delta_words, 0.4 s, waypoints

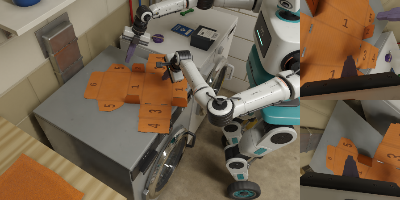R -128 874 1036, -36 93 -12, 93 36 -1, 0. L 61 922 949, -25 86 44, -29 -50 82, 0. Base. Camera 962, -1 75 66, 100 1 0

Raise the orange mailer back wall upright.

R right 9 down 38 tipnear 1 cw 5 tipright 1 open 1 L down 36 tipaway 0
